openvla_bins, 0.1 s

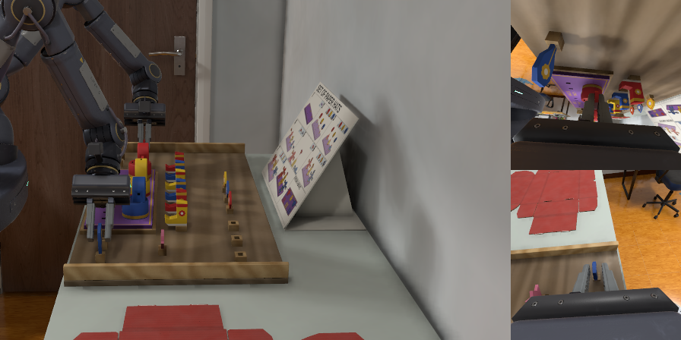R -302 125 1430, 5 89 -46, -99 -1 -11, 22. L -296 -66 1972, 5 89 -46, 99 1 13, 6. Base. Camera 631, 4 -95 -30

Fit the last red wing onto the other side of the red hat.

128 128 128 128 128 128 50 128 128 127 128 128 128 0 128 128 128
